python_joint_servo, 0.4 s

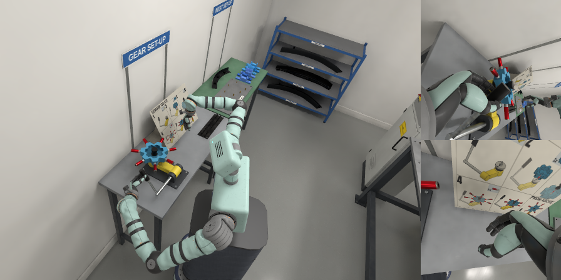R joints 93 124 -89 112 -105 99 -145, 319 -490 176, -30 49 -82, 42 -70 -58, 31, tips 12 18 104, 18 61 105, 3 61 105. L joints 53 29 -39 89 128 -55 81, 480 -75 164, -50 -84 21, -63 52 57, 21, tips 13 -25 104, 18 -59 105, 3 -59 105. Torso joints 229. Base. Camera 198 738 1301, -2 -72 -69, -98 -12 15
right.servo_j([1.622, 2.159, -1.560, 1.959, -1.840, 1.731, -2.527])
right.gripper.move(0.031)
right.move_thumb(0.012, 0.018, 0.104)
right.move_index(0.018, 0.061, 0.105)
right.move_middle(0.003, 0.061, 0.105)
left.servo_j([0.928, 0.512, -0.688, 1.558, 2.227, -0.957, 1.409])
left.gripper.move(0.021)
left.move_thumb(0.013, -0.025, 0.104)
left.move_index(0.018, -0.059, 0.105)
left.move_middle(0.003, -0.059, 0.105)
torso.move(0.229)
base.move(0.000, 0.000, 0.000)

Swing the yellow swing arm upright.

right.servo_j([1.624, 2.166, -1.557, 1.969, -1.842, 1.734, -2.525])
right.move_thumb(0.013, 0.017, 0.104)
right.move_middle(0.003, 0.060, 0.105)
left.servo_j([0.894, 0.520, -0.662, 1.617, 2.195, -0.936, 1.356])
left.gripper.move(0.005)
left.move_thumb(0.015, -0.049, 0.095)
left.move_index(0.017, -0.043, 0.100)
left.move_middle(0.003, -0.050, 0.102)
